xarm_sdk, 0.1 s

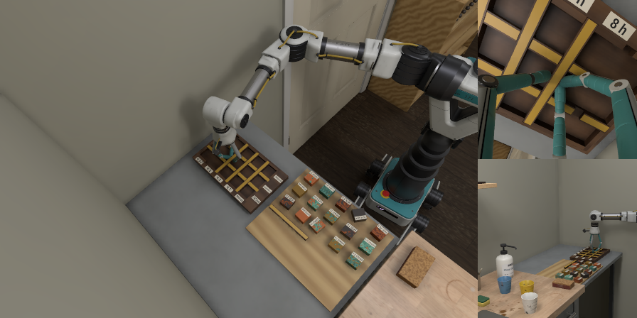R 550 -603 25, 0 3 -100, -15 -99 -3, 10, tips 0 -16 199, 4 8 197, -6 8 197. Base. Camera 965 -90 1145, -33 -37 -87, -61 79 -11
arm.set_servo_cartesian([550.0, -603.2, 25.0, -178.3, 0.2, -8.4])
arm.set_gripper_position(50)
arm.move_thumb(0.0, -16.1, 199.3)
arm.move_index(4.3, 7.9, 196.6)
arm.move_middle(-5.7, 7.8, 197.0)
base.move(0.0, 0.0, 0.0)

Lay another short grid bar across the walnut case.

arm.set_servo_cartesian([550.3, -603.4, 24.6, -178.3, 0.2, -8.4])
arm.set_gripper_position(61)
arm.move_thumb(0.0, -16.3, 199.1)
arm.move_index(5.0, 8.2, 196.4)
arm.move_middle(-6.4, 8.1, 196.8)
